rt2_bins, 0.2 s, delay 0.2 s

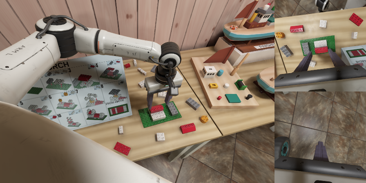R 73 -423 333, 19 -27 -94, -5 -96 26, 0. L 463 79 815, 1 0 -100, -66 75 -1, 73. Base. Head 25 52. Camera 138 32 1305, 56 26 -79, 42 -91 0

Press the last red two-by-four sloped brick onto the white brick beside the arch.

0 128 128 128 128 128 128 255 123 93 127 128 128 126 97 128 128 128 128 128
